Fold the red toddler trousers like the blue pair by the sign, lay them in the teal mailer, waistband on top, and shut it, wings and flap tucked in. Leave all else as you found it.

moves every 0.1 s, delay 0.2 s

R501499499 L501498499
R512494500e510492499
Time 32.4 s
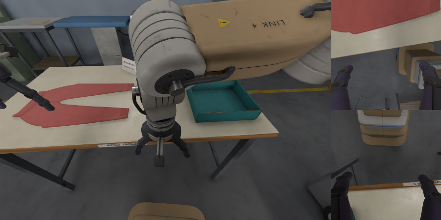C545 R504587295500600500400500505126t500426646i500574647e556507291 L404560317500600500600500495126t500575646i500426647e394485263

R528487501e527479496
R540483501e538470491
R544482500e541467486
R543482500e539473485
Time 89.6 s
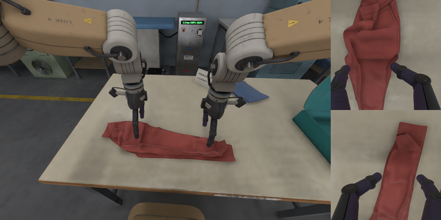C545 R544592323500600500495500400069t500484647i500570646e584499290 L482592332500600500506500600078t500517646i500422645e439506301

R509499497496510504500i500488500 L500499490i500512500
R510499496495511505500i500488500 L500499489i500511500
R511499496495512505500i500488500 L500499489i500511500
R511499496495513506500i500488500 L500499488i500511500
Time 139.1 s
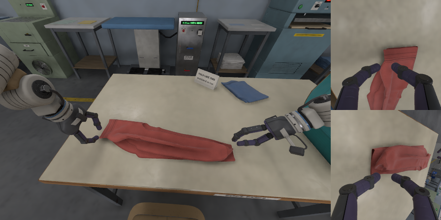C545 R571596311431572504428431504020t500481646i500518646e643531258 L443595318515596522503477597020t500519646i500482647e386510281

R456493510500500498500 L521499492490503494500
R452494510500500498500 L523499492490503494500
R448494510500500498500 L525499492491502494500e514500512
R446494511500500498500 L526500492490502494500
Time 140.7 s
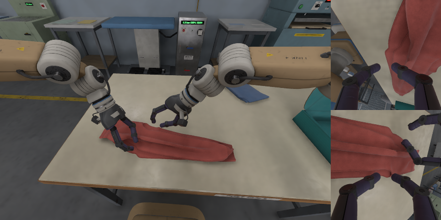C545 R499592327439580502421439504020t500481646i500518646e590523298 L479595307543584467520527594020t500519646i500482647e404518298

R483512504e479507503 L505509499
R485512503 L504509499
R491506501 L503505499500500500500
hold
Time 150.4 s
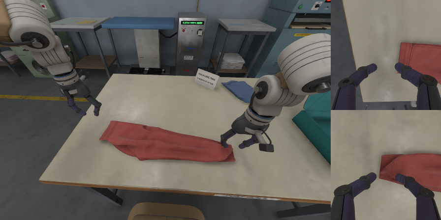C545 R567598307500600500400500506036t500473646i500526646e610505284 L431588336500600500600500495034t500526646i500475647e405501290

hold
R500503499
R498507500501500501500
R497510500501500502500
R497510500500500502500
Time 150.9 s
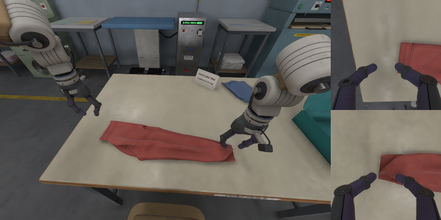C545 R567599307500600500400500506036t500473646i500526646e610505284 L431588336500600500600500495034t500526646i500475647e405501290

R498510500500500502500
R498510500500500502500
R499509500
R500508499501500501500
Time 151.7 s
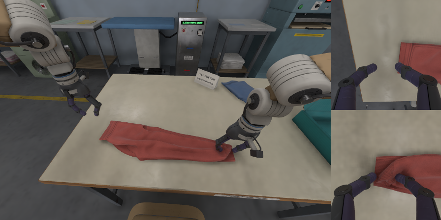C545 R565607308496600501400496506036t500473646i500526646e611511287 L431588336500600500600500495034t500526646i500475647e405501290

hold
hold
R500501499t500505500i500496501
R499501499
hold
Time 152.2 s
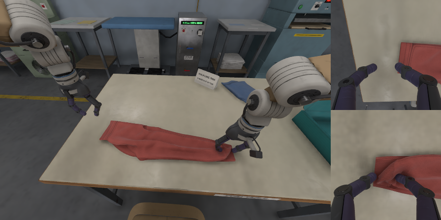C545 R565608308496600501400496506036t500474646i500526646e612512287 L431588336500600500600500495034t500526646i500475647e405501290

R500501499t500504500i500496500
R500501499t500504500i500495500
R499501499t500504500
Rt500504500
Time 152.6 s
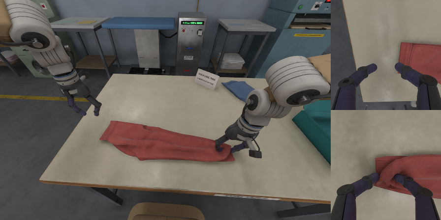C545 R564607308495600501400495505028t500479646i500523646e611512287 L431588336500600500600500495034t500526646i500475647e405501290

R500501498t500504500i500496500
R500501498t500504500
Rt500504500i500500501
Rt500504501i500502501
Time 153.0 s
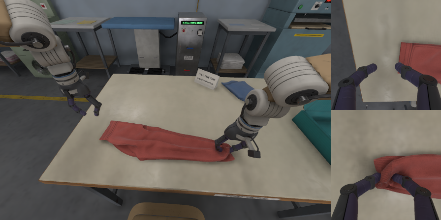C545 R564607308495600501400495505020t500484646i500520646e611512288 L431588336500600500600500495034t500526646i500475647e405501290

Rt500504501
Rt500505500
Rt500506500
Rt500506499
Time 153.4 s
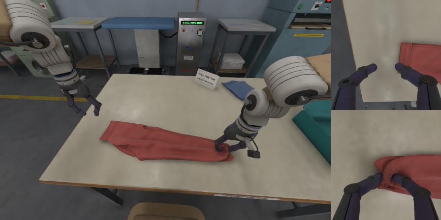C545 R564607308496600501400496506015t500488647i500520646e610512288 L431588336500600500600500495034t500526646i500475647e405501290

Rt500506500
R500501499t500506499
Rt500502499i500500501
Rt500512493i500482494
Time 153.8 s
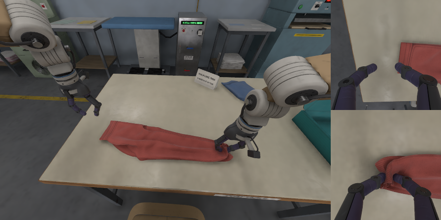C545 R564607308496600501400496506010t500494646i500520646e610512288 L431588336500600500600500495034t500526646i500475647e405501290

Rt500522486i500466484
Rt500528480i500458474
Ri500460475
hold
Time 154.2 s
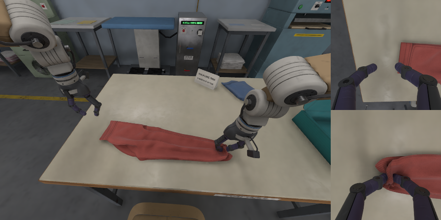C545 R563608308496600501400496506001t500499644i500516645e610512288 L431588336500600500600500495034t500526646i500475647e405501290

Ri500461476
hold
hold
hold
hold
hold
hold
hold
hold
hold
hold
hold
hold
hold
Rt500526482
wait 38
R500495498
R499490499499500499500
R497486499500500498500
R495484499500500498500
R493482500500500498500
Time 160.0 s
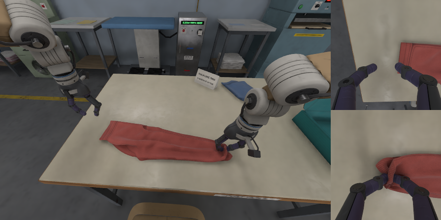C545 R563606308496600500400496506000t500499644i500516645e610511288 L431588336500600500600500495034t500526646i500475647e405501290

R492482500500500497500e485486500
R490483500500500497500e482486501
R489483500500500497500
R488483500499500497500
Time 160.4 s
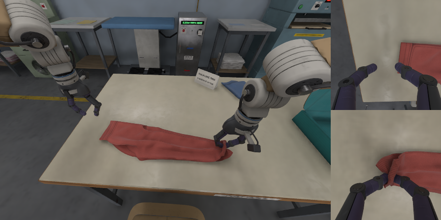C545 R561600308499600501400499506000t500499644i500516645e605506287 L431588336500600500600500495034t500526646i500475647e405501290

R487484500499500496500
R485485500
R484486500500500497500
R485488499500500497500
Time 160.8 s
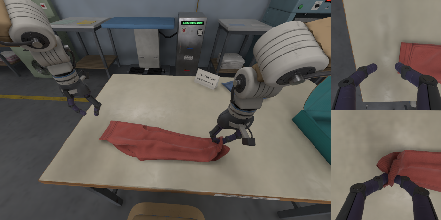C545 R556593309505600500400505506000t500499644i500516645e598501288 L431588336500600500600500495034t500526646i500475647e405501290

R485490499500500497500
R487491499500500498500
R489493499
R494496499500500499500
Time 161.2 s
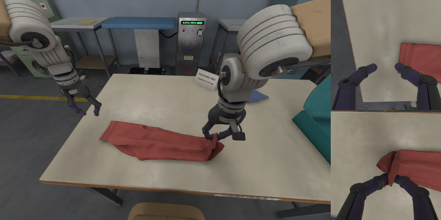C545 R549588309509600500401509506000t500499644i500516645e589498288 L431588336500600500600500495034t500526646i500475647e405501290

hold
hold
hold
hold
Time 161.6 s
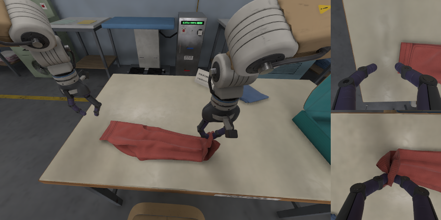C545 R546586309511599499401511506000t500499644i500516645e585497288 L431588336500600500600500495034t500526646i500475647e405501290

hold
R502499499
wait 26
B500503500
B500513500
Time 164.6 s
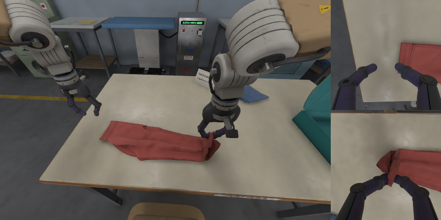C545 R546586309511599499401511506000t500499644i500516645e585497288 L431588336500600500600500495034t500526646i500475647e405501290

B500528500
B500542499
B500551499
B500553500
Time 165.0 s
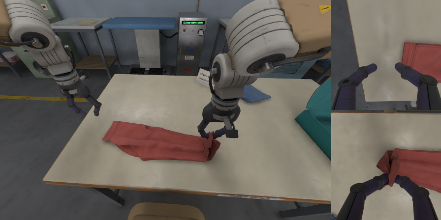C545 R546587309510599499401510505000t500499644i500516645e583497288 L431587336500600500600500495034t500526646i500475647e403501290

B500548500
B500536500
B500520500
hold
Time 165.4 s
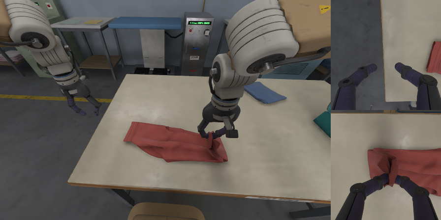C545 R547586309511599499401511506000t500499644i500516645e586497288 L431588336501600500600499495034t500526646i500475647e406501290

hold
hold
hold
hold
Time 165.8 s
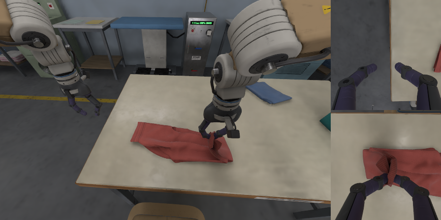C545 R547586309511599499401511506000t500499644i500516645e586497288 L432588336500600500600500495034t500526646i500475647e405501290

hold
hold
hold
hold
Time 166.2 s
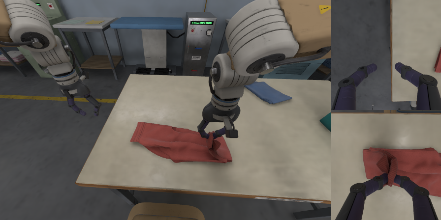C545 R546586309511599499401511506000t500499644i500516645e585497288 L431588336500600500600500495034t500526646i500475647e405501290

hold
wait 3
R498501499500500499500
R494504500500500497500e484499501
R492507500500500496500e477499501
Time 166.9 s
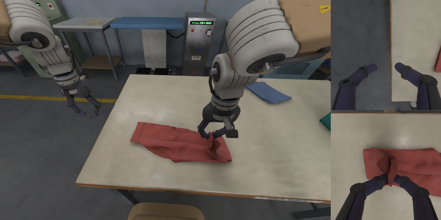C545 R546586309511599499401511506000t500499644i500516645e585497288 L431588336500600500600500495034t500526646i500475647e405501290

R491508500500500496500e475501502
R491509500500500495500
R491510501500500495500
R491512501500500494500
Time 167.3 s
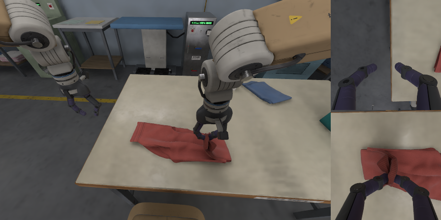C545 R543589310516599499401516505000t500499644i500516645e577497288 L431588336500600500600500495034t500526646i500475647e405501290

R491512500500499495500
R492513499500499496500
R494513499501500496500
R495513499501500497500
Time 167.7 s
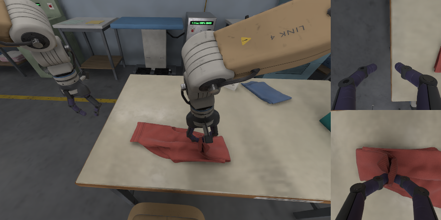C545 R539595310524597498403524505000t500499644i500516645e566500290 L431588336500600500600500495034t500526646i500475647e405501290

R495513499500500498500
R496511499500500498500
R497509499501500498500
R499504499
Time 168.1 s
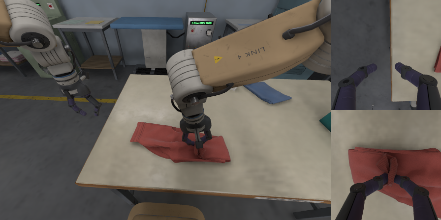C545 R537600310529596498404529505000t500499644i500516645e559505291 L431588336500600500600500495034t500526646i500475647e405501290

hold
hold
hold
hold
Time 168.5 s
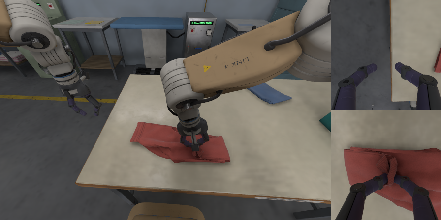C545 R536603311531595499405531505000t500499644i500515645e557507291 L431588336500600500600500495034t500526646i500475647e405501290

hold
R500499498
R500499498499500500500
hold
R501499499500500500500
hold
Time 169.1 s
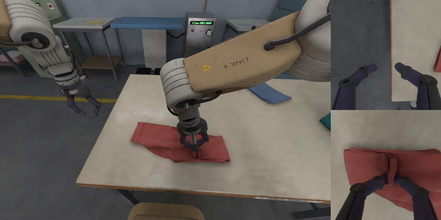C545 R536603310531595498405531505000t500499644i500515645e557507291 L431588336500600500600500495034t500526646i500475647e405501290

hold
R499499499500500501500i500462477
R497499499500500503500t500516489i500470485
R496499499500500503500t500495498i500490496
R496499499500500503500t500481502i500505502
R496499499501500503500t500479502i500508502
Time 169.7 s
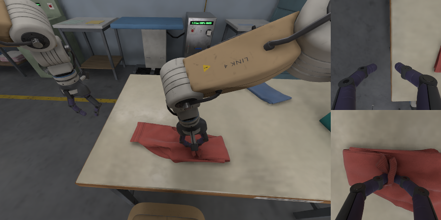C545 R535603310529596499404529505000t500499644i500515645e557507291 L431588336500600500600500495034t500526646i500475647e405501290

R496499499501500504500t500481502i500512503
R495499499500500504500t500492500i500506501
R494499499500500505500t500499500
R494499499500500505500i500498500
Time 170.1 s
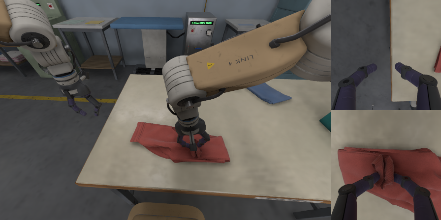C545 R533603311525597499403525505026t500478646i500520646e559507292 L431588336500600500600500495034t500526646i500475647e405501290

R494499499501500505500t500505499i500492498
R493499499501500505500t500509498i500486496
R492499499500500505500t500509497i500486495
R492499499500500505500t500505499i500493498
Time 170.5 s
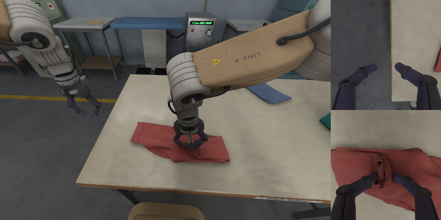C545 R529603311518598499402518505027t500477646i500521646e561508293 L431588336500600500600500495034t500526646i500475647e405501290

R493500499500500505500i500499501
R493500499500500505500t500499501i500503502
R493499500501500505500t500499501i500503502
R493498500501500505500t500493502i500512503
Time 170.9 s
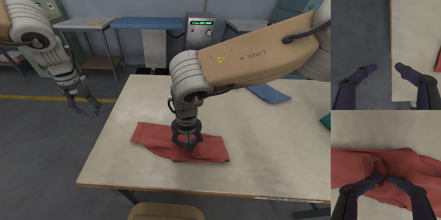C545 R526604311511599499401511505008t500485644i500509643e563508293 L431588336500600500600500495034t500526646i500475647e405501290

R493498500500500505500
R494497500500500506500
R495494500501500506500
R495490500501500506500
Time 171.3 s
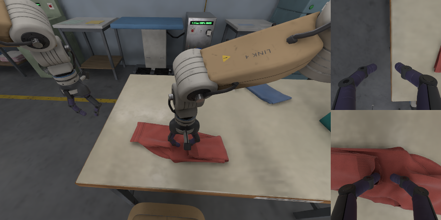C545 R522604311505600500400505505022t500479646i500518646e565509294 L431588336500600500600500495034t500526646i500475647e405501290

R495487500500500506500
R496484501500500506500
R496481501500500507500
R496479501500500507500
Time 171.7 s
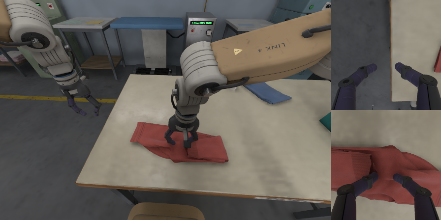C545 R519600312496600500400496505028t500478646i500522647e570508294 L431588336500600500600500495034t500526646i500475647e405501290

R496480500500500506500
R498487500
hold
hold
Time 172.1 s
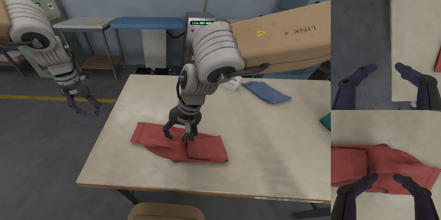C545 R517593312487599501401487505028t500478646i500522647e575505293 L431588336500600500600500495034t500526646i500475647e405501290

hold
R507497498t500489500i500511500 L509499497t500498499i500504499
R513496498 L517499496500501500500t500494499i500509498
R519496498 L524499495500502500500t500498500i500503500
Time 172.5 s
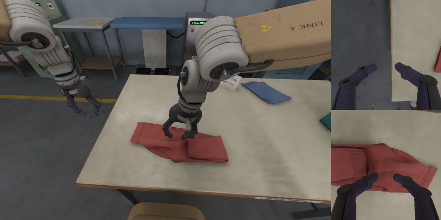C545 R517592313486599501401486505028t500477646i500522647e576505293 L431588336500600500600500495034t500526646i500475647e405501290

R522496498 L526500495500502500500t500495499i500507498
R523495497 L527501494500502500500t500503501i500496501
R525495497 L528502494500502500500i500496501
R527494497 L529502494500502500500
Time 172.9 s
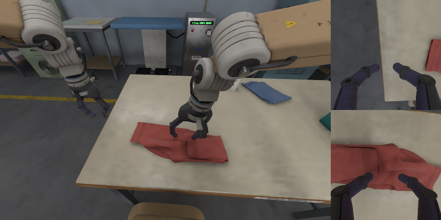C545 R525590312486599501401486505049t500467646i500533647e582504293 L441589335500600500600500493023t500521645i500481645e409501292

R528494498e523495492 L530503494500502500500
R529494498500500500500 L529504493501503500500
R529494497 L528505493501503500500
R530494497 L528505494500503500500
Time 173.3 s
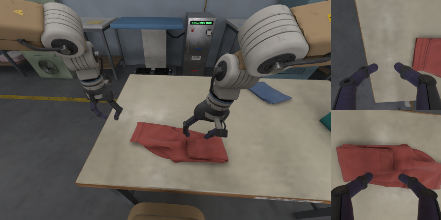C545 R535588312486599501401486505050t500467646i500533647e592502290 L453590333500600500599500490031t500525646i500477647e416501295

R530494497 L527505495
R529494497 L525506494500502499500
R527494497 L522506494500502499500
R527494497 L519507495
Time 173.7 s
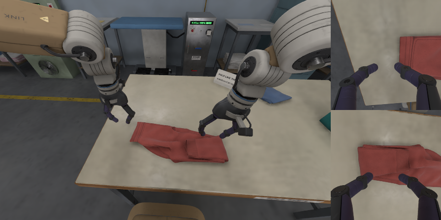C545 R548586311485599501401485505050t500467646i500533647e603501285 L464593331499600500599501486031t500525646i500477647e423503298

R526494498e517498488 L518508496
R522495498e513497489 L515507496
R520495497 L512507496
R518495498 L510507496
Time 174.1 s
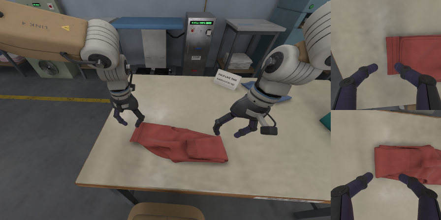C545 R559584310485599501401485505050t500467646i500533647e612501280 L473596329500600500599500485031t500525646i500477647e429505301

R515496498 L508505497
R508497499 L504503498
R502498499
L499499499
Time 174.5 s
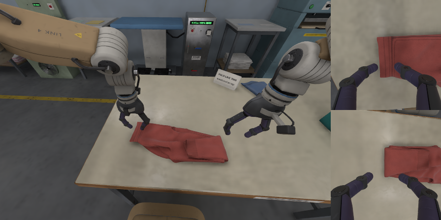C545 R566583310485599501401485505050t500467646i500533647e618501276 L477599328500600500599500485031t500525646i500477647e433507302

hold
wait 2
R498499499 L498499499
L497499499
R498498499
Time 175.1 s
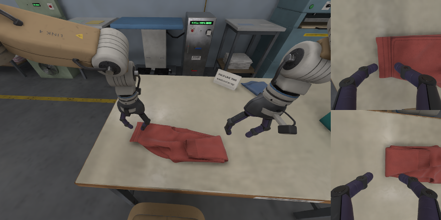C545 R566583310486599501401486505050t500467646i500533647e618501276 L477600328500600500599500485031t500525646i500477647e433508302

hold
hold
hold
L500502498
L501505498500500499500
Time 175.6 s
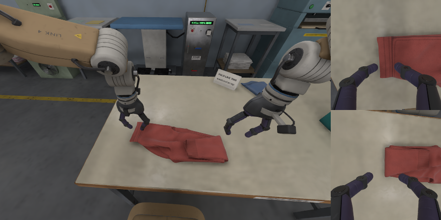C545 R566583310486599501401486505050t500467646i500533647e618501276 L476600328500600500599500485031t500525646i500477647e433508302

L502508499500500498500
L502509499500500498500
L501509499500500498500
L501508499500500498500
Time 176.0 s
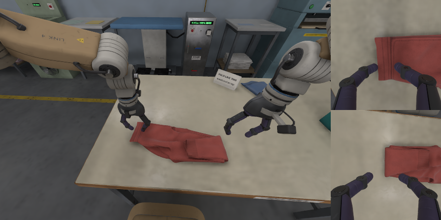C545 R566583310486599501401486505050t500467646i500533647e618501276 L477602328502600500599498485031t500525646i500477647e433509303

L500507499
L499507498
L499505499
L499503499
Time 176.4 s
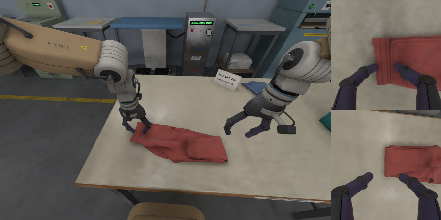C545 R566583310486599501401486505050t500467646i500533647e618501276 L478606328503600499599496485031t500525646i500477647e432512304

hold
Li500499500
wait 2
L500501499t500496500i500504500
hold
L500501499t500496500
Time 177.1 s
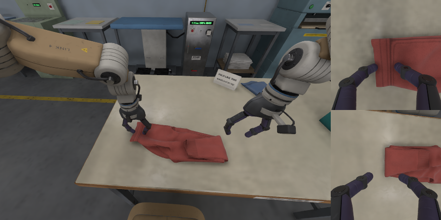C545 R566583310486599501401486505050t500467646i500533647e618501276 L478607328504600499599496485031t500525646i500476646e432513304

L500501499t500496500i500504500
L500501498t500496500i500504500
L500501498t500496500i500504500
Lt500496500i500505500
